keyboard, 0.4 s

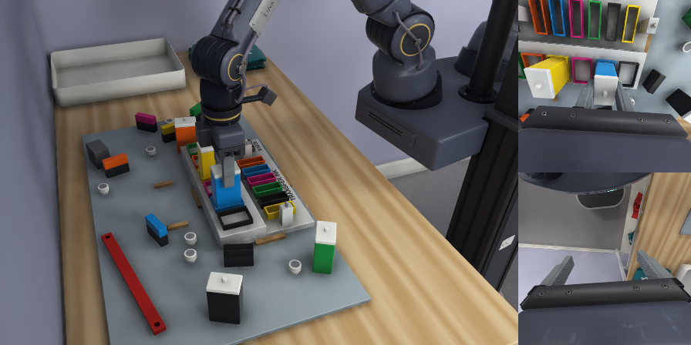R 328 262 1292, 0 100 0, -87 0 -50, 110. L -64 527 712, 0 100 0, 35 0 -94, 34. Base. Camera 644, 0 59 81, 100 0 0

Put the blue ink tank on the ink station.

L> a1 f6 x10
